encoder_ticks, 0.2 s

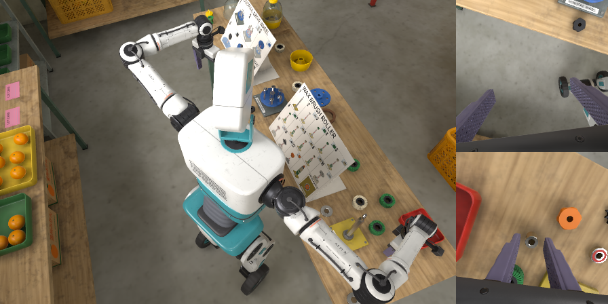R joints 102 99 -116 98 -94 77 -81, 309 -574 37, -1 0 -100, -99 17 1, 40. L joints 3 110 4 108 111 -90 18, 355 455 240, 0 0 -100, 0 -100 0, 128. Torso joints 380. Base. Camera -318 -408 1313, 34 40 -85, 70 -71 -5
3212,3178,725,3159,977,2920,1127,40,2082,3300,2088,3281,3311,1027,2258,128,380,0,0,2048

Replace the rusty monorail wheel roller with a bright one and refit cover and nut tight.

3200,3174,713,3155,978,2895,1128,40,2082,3299,2088,3281,3311,1026,2258,128,380,0,0,2048
